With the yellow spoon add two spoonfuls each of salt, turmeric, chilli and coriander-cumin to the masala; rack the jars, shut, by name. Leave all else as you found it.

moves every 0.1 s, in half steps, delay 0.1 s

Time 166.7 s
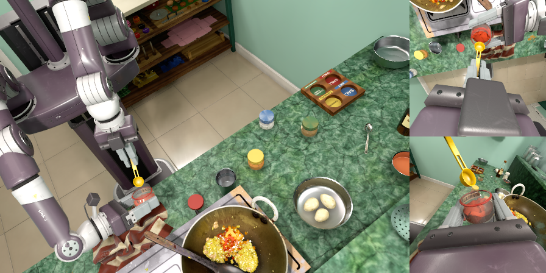C553 R428691348574526563567457439063e357633358 L422669362505597478402500478010e406571430

hold
hold
L501502494508500502500
L500508487514500503500
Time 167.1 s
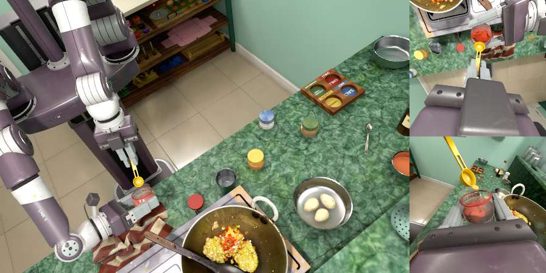C553 R428691348574526563567457439063e357634358 L422669362505598478402500478010e407572428

L504520480515500501500
L507530479512500502500
L510532482508498502500
L508530489504498500500
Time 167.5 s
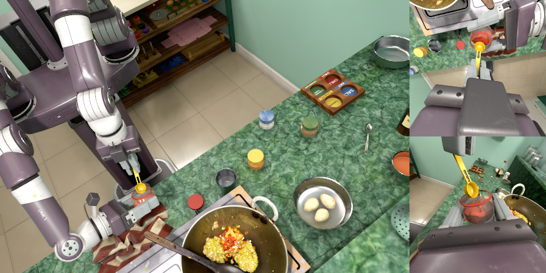C553 R428691348574526562567457439063e357633358 L423674357502599489402500478010e409579419

L505520496
L502510496500500500500
L502504492
L502500488
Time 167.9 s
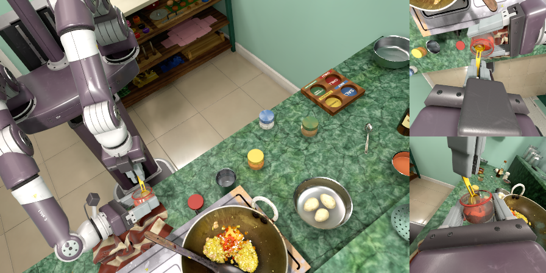C553 R428691348574526562567457439063e357633358 L424679355502600491403500477010e410582416

L503496486497500501500
L501492485496500500500
L500488487
L499488488
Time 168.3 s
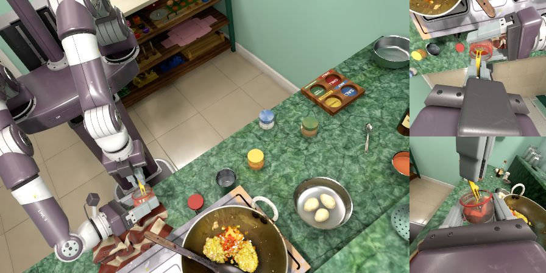C553 R428691348574526563567457439063e357633358 L425678351502599490403500477010e410583415

L498490492
L497490496500502500500
L497488501
L495488504502502501500
